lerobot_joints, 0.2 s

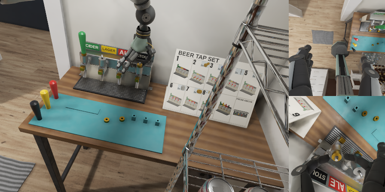R joints 90 35 -123 44 -66 23 -31, 647 -455 184, -1 -1 -100, -70 71 0, 34, tips 0 -27 129, 23 100 131, 0 25 131, -23 101 131. L joints 143 19 -128 93 -72 48 -115, 537 144 543, 0 0 -100, 0 -100 0, 126, tips 0 76 145, 23 -74 147, 0 -74 147, -23 -74 147. Torso joints 897. Base. Camera -111 -552 671, 75 5 -66, 17 -98 12
{"right_j1.pos": 89.8, "right_j2.pos": 34.6, "right_j3.pos": -123.4, "right_j4.pos": 43.6, "right_j5.pos": -65.6, "right_j6.pos": 23.1, "right_j7.pos": -30.6, "right_grip.pos": 27, "right_thumb_x.pos": 0.0, "right_thumb_y.pos": -26.7, "right_thumb_z.pos": 128.6, "right_index_x.pos": 23.0, "right_index_y.pos": 100.1, "right_index_z.pos": 130.9, "right_middle_x.pos": 0.0, "right_middle_y.pos": 24.8, "right_middle_z.pos": 130.6, "right_ring_x.pos": -23.0, "right_ring_y.pos": 100.7, "right_ring_z.pos": 131.0, "left_j1.pos": 143.2, "left_j2.pos": 19.0, "left_j3.pos": -127.9, "left_j4.pos": 93.2, "left_j5.pos": -72.1, "left_j6.pos": 48.3, "left_j7.pos": -115.2, "left_grip.pos": 100, "left_thumb_x.pos": 0.0, "left_thumb_y.pos": 75.7, "left_thumb_z.pos": 144.9, "left_index_x.pos": 23.0, "left_index_y.pos": -74.0, "left_index_z.pos": 146.6, "left_middle_x.pos": 0.0, "left_middle_y.pos": -74.0, "left_middle_z.pos": 146.6, "left_ring_x.pos": -23.0, "left_ring_y.pos": -74.0, "left_ring_z.pos": 146.6, "t1.pos": 896.6, "forward.pos": 0.0, "left.pos": 0.0, "turn_left.pos": 0.0}

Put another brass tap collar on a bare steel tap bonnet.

{"right_j1.pos": 90.6, "right_j2.pos": 35.3, "right_j3.pos": -123.1, "right_j4.pos": 44.8, "right_j5.pos": -66.2, "right_j6.pos": 22.6, "right_j7.pos": -30.4, "right_grip.pos": 27, "right_thumb_x.pos": 0.0, "right_thumb_y.pos": -26.6, "right_thumb_z.pos": 128.8, "right_index_x.pos": 23.0, "right_index_y.pos": 102.4, "right_index_z.pos": 129.3, "right_middle_x.pos": 0.0, "right_middle_y.pos": 25.5, "right_middle_z.pos": 131.0, "right_ring_x.pos": -23.0, "right_ring_y.pos": 102.7, "right_ring_z.pos": 129.0, "left_j1.pos": 143.3, "left_j2.pos": 19.0, "left_j3.pos": -127.9, "left_j4.pos": 93.3, "left_j5.pos": -72.1, "left_j6.pos": 48.2, "left_j7.pos": -115.1, "left_grip.pos": 100, "left_thumb_x.pos": 0.0, "left_thumb_y.pos": 75.7, "left_thumb_z.pos": 144.9, "left_index_x.pos": 23.0, "left_index_y.pos": -74.0, "left_index_z.pos": 146.6, "left_middle_x.pos": 0.0, "left_middle_y.pos": -74.0, "left_middle_z.pos": 146.6, "left_ring_x.pos": -23.0, "left_ring_y.pos": -74.0, "left_ring_z.pos": 146.6, "t1.pos": 896.7, "forward.pos": 0.1, "left.pos": 0.0, "turn_left.pos": 0.0}
